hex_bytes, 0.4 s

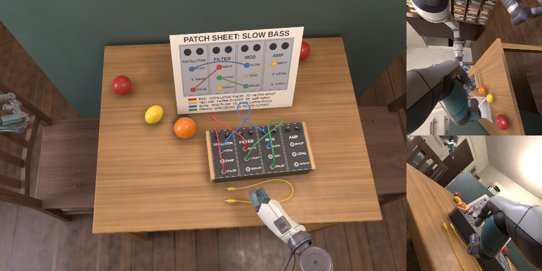R 174 1070 186, -16 79 59, -57 -56 60, 12, tips 24 35 133, 26 81 136, 9 55 93. L -516 904 419, 60 64 48, -63 0 78, 12, tips 24 -35 133, 26 -81 135, 9 -55 93. Base. Camera 1154, 0 94 35, 100 0 0

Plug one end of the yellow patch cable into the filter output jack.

86181184F89896DB2CE61800800800800800800800800800800800800800800800E63800800800800800800800800800800800800
